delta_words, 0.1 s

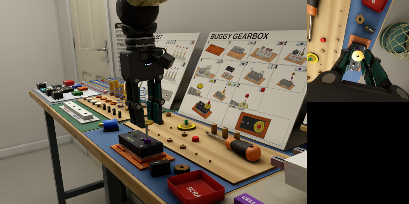R -29 192 662, 0 100 1, -87 1 -50, 31. Camera 291, -1 24 97, 100 6 0

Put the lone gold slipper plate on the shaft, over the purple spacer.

R left 1 down 5 close 6
